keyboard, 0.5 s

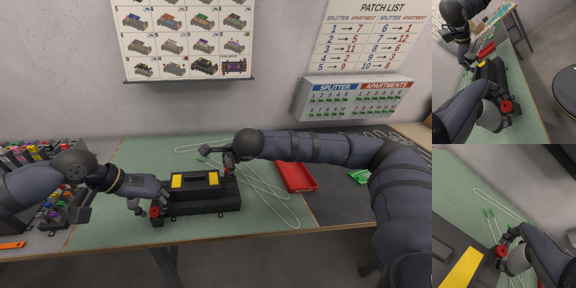R 45 447 420, -1 100 0, -13 0 99, 32, tips 15 23 124, 24 70 125, 6 70 125, -10 40 66, -22 39 60. L -174 447 263, 0 100 0, -95 0 -32, 32, tips 15 -23 124, 24 -70 125, 6 -69 125, -10 -40 66, -21 -39 59. Base. Head -20 39. Camera 517, 0 62 78, 100 0 0

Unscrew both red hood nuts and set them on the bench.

R> a1 r1 e11 x10 thumb 0 5 -1 index 0 -5 0 middle 0 -4 0 L> f1 e11 x14 thumb 1 -9 -2 index -1 4 -1 middle 0 6 -2
